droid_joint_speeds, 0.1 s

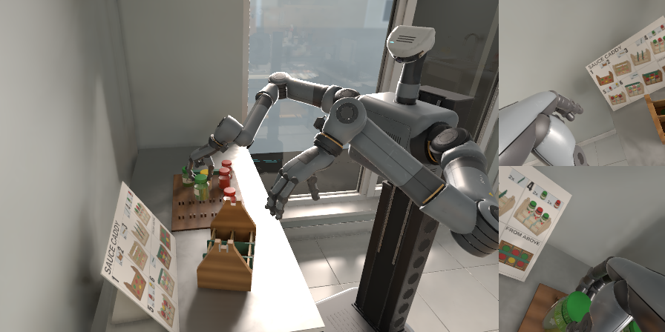R joints 71 82 -86 110 50 -63 90, 629 -341 209, 0 0 -100, 87 -50 0, 40, tips 16 17 124, 26 74 125, 6 74 124, -13 42 57. L joints 52 60 -26 123 58 -99 55, 569 187 398, 0 0 -100, -100 0 0, 96, tips 17 13 122, 29 -106 123, 6 -107 125, -18 -107 121. Torso joints 706. Camera 947 724 811, -39 -80 -45, -90 43 2

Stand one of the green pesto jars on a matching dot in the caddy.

[0.14, -0.65, -0.01, -0.33, -0.03, -0.28, 0.20, 0.73, 0.000, 0.000, 0.000, 0.000, 0.000, 0.000, 0.000, 0.000, 0.000, 0.000, 0.000, 0.000, -0.02, 0.01, 0.00, 0.02, -0.01, 0.01, 0.00, 0.00, 0.000, 0.000, 0.000, 0.000, 0.000, 0.000, 0.000, 0.000, 0.000, 0.000, 0.000, 0.000, 0.008]
